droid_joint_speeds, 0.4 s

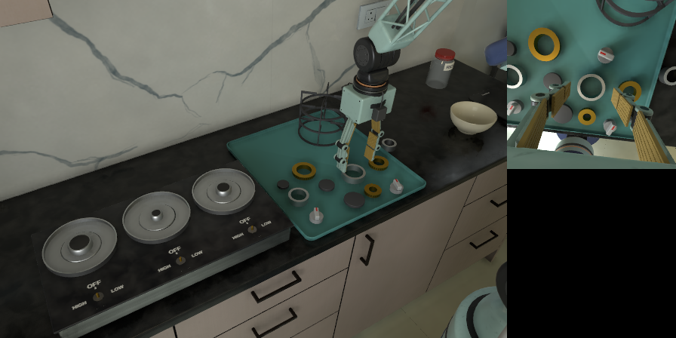R joints 4 22 124 0 33 -4, 614 -43 926, 0 0 -100, 0 -100 0, 94. Torso joints 21. Camera -103 714 1737, 66 -37 -65, -50 -87 -1

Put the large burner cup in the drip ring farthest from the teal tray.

[0.00, 0.10, 0.05, 0.00, -0.15, 0.00, 0.46, 0.000]
